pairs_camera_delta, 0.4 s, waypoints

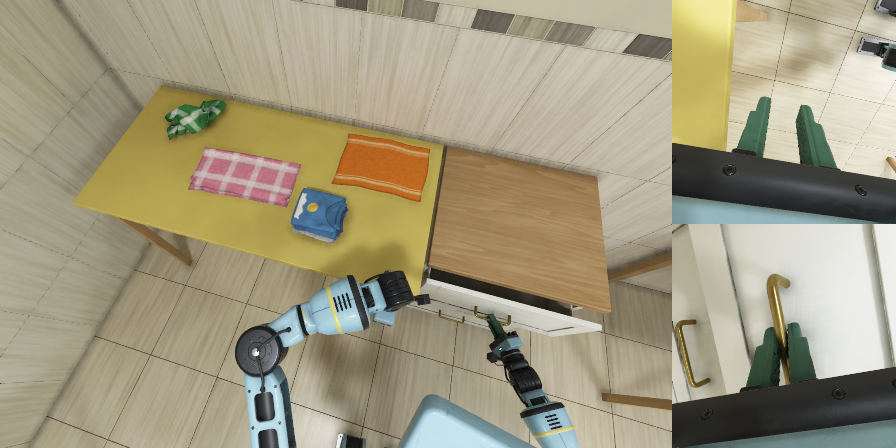R 561 343 1085, -18 -73 66, 7 -68 -73, 10. L 130 237 844, 1 43 90, -28 87 -42, 26. Base. Camera 1787, -1 -43 -90

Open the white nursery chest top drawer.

R: position x=-44 y=+137 z=-70 rotation rx=+0.8 ry=-0.6 rz=-0.1 grip=-10 | L: position x=-1 y=+1 z=-1 rotation rx=+0.1 ry=+0.0 rz=+0.0 | base forward=+0 left=+0 turn_left=+0.0
